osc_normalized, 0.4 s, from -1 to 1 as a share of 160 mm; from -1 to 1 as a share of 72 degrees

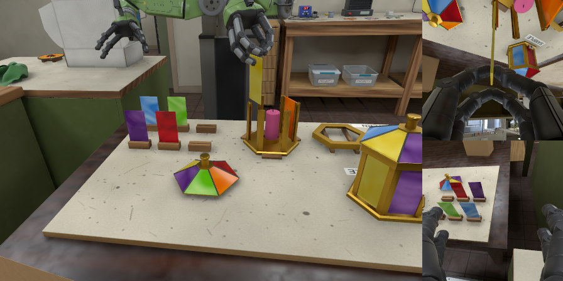R 310 -316 240, 85 17 -50, 15 -99 -9, 126, tips 18 -74 147, 18 74 147, -18 74 147, -18 -74 147. L 536 121 262, 61 36 -71, -50 86 0, 0, tips 18 5 146, 18 -7 146, -18 -5 145, -18 5 146. Base. Camera 1193 120 395, -87 -15 -48, -15 99 -4

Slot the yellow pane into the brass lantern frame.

[0.000, 0.000, 0.000, 0.000, 0.000, 0.000, -1.00, 0.000, 0.000, 0.000, 0.000, 0.000, 0.000, 0.000, 0.000, 0.000, 0.000, 0.000, 0.000, 0.008, 0.014, -0.031, 0.000, 0.000, 0.004, 1.00, 0.000, 0.000, 0.000, 0.000, 0.000, 0.000, 0.000, 0.000, 0.000, 0.000, 0.000, 0.000, 0.000, 0.000, 0.000]
